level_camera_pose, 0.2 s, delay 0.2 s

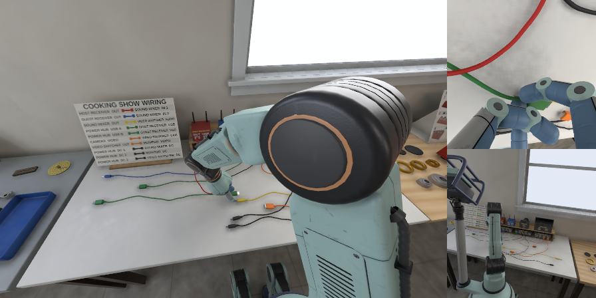R 21 571 303, 36 93 2, 93 -36 6, 14, tips 0 29 102, 9 1 131, -8 1 131. Base. Head -8 45. Camera 596, 0 71 71, 100 0 0
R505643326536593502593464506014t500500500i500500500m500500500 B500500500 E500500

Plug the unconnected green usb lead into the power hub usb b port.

R509633331529595508589470533000i490499493m509499494
